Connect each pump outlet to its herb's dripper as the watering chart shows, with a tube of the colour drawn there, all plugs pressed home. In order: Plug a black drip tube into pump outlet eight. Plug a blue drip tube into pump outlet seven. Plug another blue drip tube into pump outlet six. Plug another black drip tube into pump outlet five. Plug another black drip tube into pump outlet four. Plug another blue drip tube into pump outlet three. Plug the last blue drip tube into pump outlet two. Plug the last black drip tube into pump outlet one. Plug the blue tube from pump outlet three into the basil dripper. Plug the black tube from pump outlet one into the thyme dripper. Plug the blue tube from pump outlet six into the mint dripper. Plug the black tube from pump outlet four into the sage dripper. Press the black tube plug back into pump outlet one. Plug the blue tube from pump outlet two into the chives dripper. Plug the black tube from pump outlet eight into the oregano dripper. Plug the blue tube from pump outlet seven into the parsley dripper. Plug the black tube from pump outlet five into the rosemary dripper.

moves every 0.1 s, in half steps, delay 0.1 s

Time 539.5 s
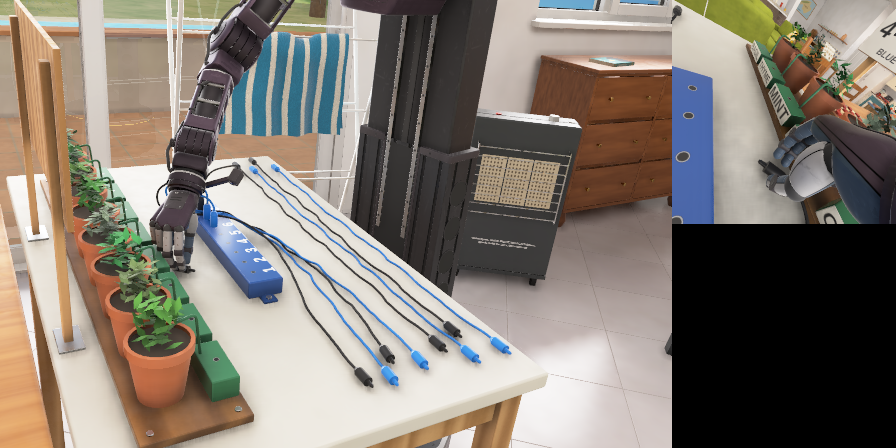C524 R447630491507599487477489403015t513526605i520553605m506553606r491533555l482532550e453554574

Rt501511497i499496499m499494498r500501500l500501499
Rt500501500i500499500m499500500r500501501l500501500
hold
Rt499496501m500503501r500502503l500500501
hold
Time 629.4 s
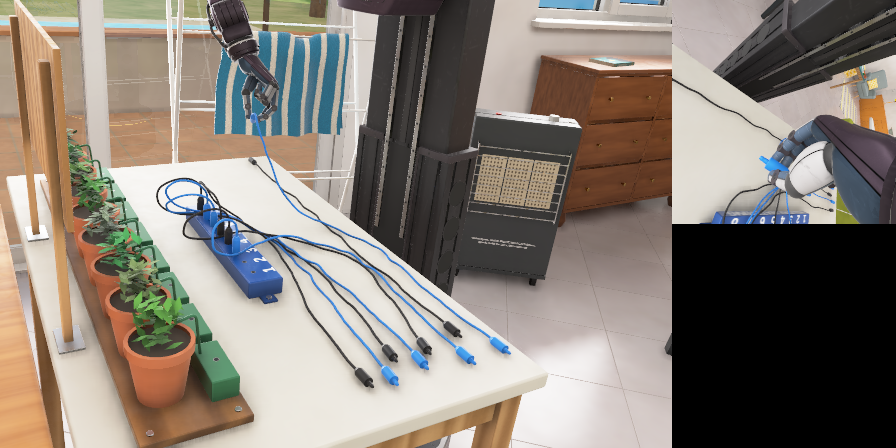C524 R465587572480589459598521499008t513529604i520549605m506550605r492536547l482535543e429509640

R503502428468528506500t502519492
R505504430470528506500i498491496
R509502434472530506500
R511502434472530508500t502521491i498490496m499489494
R511502434472532508500t503525488i498488495m498488493
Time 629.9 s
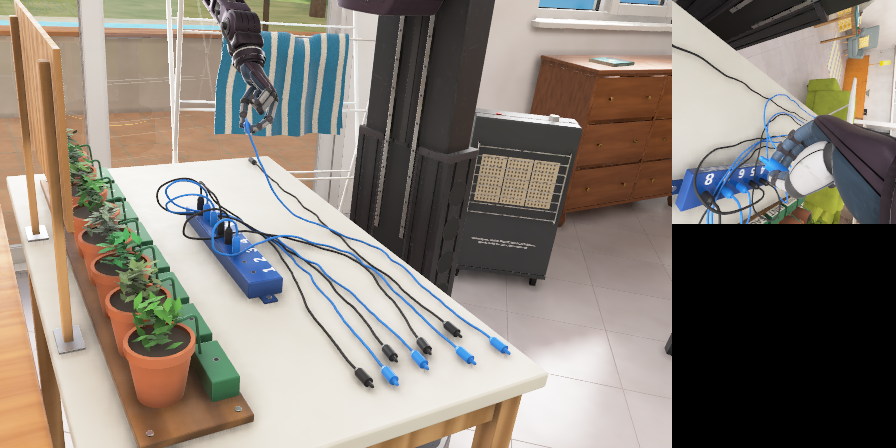C524 R465588555464576446592523469009t513528604i520549605m506549605r492536547l482535543e431520636

R511504434474532510500t503527487i497487495m498487493e530574484
R513504432474532510500t504528487m499486493
R515502432474534510500t504529485i497485493m500486492
R515502432476534512500t504530485i498484493
R517502430476534512500t503528486
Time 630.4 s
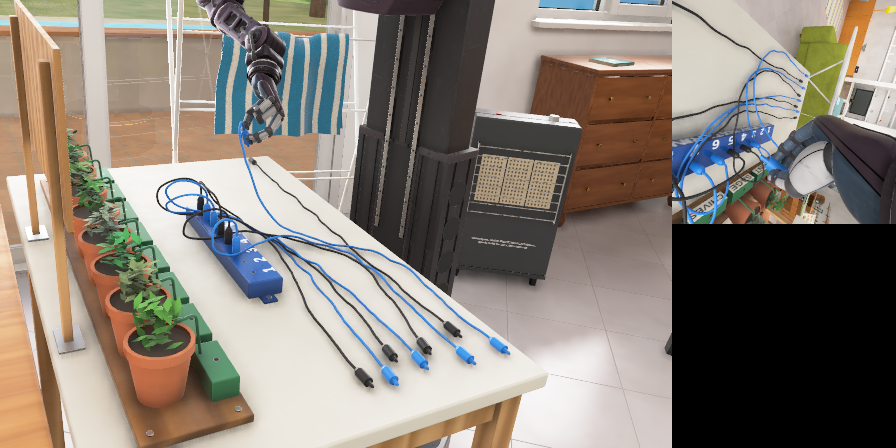C524 R467588538443560444578520441008t514529604i519550605m502548604r492536547l482535543e441540630

R519504428478534514500m503488494
R519504426478534514500t502530485
R521508422478534514500
R521512420480532516500
R523520416480532516500t500527487i499485494m499489494e595562423
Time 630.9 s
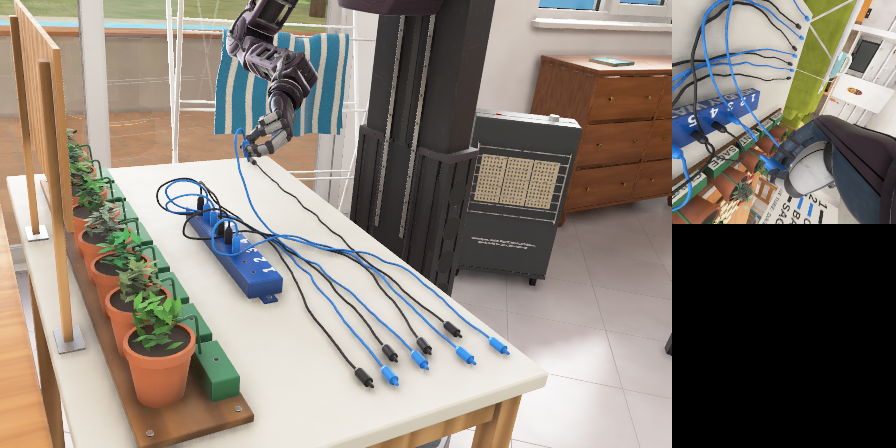C524 R470588521424544453558514420008t515529604i519550605m506548604r492536547l482535543e456558620

R523530412482532516500t499526488i499486494e595550415
R521544412482530516500t499524489i498488495m498490495e593538409
R519556418484528516500t499523490i497489496e587524409
R517564430486524514500t500521491i498490496m498490495e571512411
R512566442488518512500t501522491m499489495
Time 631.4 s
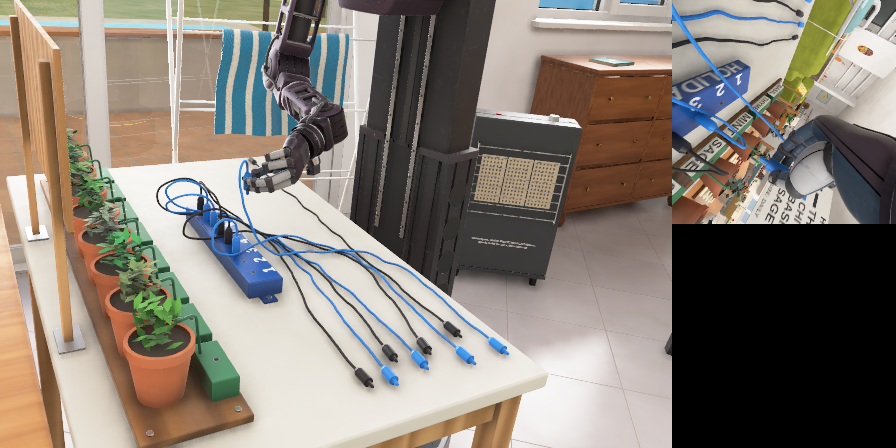C524 R474599500408525471531506405008t512529604i519549605m505550605r492536547l482535543e482569594

R508562454492512508500m500489494
R504552466496508506500e525490432
R502540476498504502500e510488446
R502530482t502523490m499488494e502490460
R502518490
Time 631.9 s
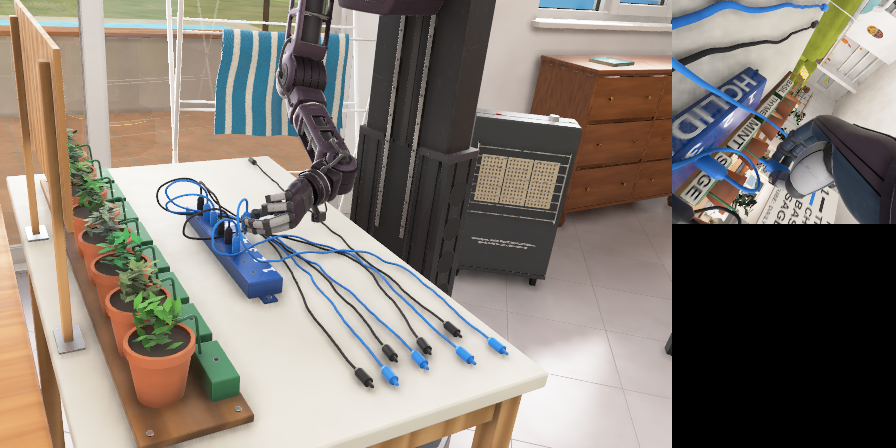C524 R474611491405519476525503403008t512528604i520549605m506550604r492536547l482535543e488567579

hold
Rt502517493i498493497m499491496
hold
Rt502518493
Rt502520492i499491497m499490495
